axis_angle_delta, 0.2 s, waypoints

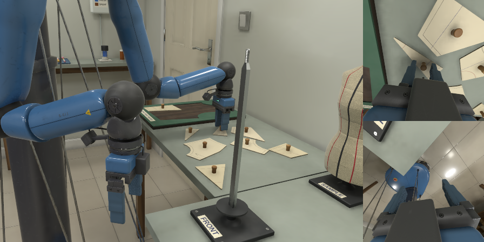R 260 -240 73, 0 0 -100, 0 -100 0, 94. L 413 443 26, 0 0 -100, 56 -83 0, 38. Base. Camera 470 -786 456, -17 93 -32, 98 19 3

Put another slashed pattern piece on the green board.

left position: 0.0 0.0 -0.3; rotation: 0.65 -0.76 0.00 0.1
base: 0.0 0.0 0.0
